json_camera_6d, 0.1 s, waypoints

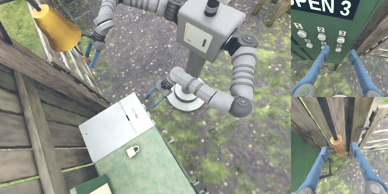R -339 -219 866, -53 60 60, -51 -79 35, 70. L 28 30 932, -58 61 54, -50 -79 35, 60. Camera 1942, -15 -32 -94
{"right": {"position": [-0.339, -0.219, 0.866], "rotation": [-0.678, 0.117, -0.725, -0.506, -0.790, 0.346], "gripper": 0.070}, "left": {"position": [0.028, 0.030, 0.932], "rotation": [-0.644, 0.068, -0.762, -0.498, -0.793, 0.351], "gripper": 0.060}}

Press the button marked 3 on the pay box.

{"right": {"position": [-0.320, -0.233, 0.865], "rotation": [-0.683, 0.112, -0.722, -0.503, -0.789, 0.353], "gripper": 0.070}, "left": {"position": [0.042, 0.019, 0.925], "rotation": [-0.645, 0.068, -0.761, -0.499, -0.792, 0.351], "gripper": 0.060}}
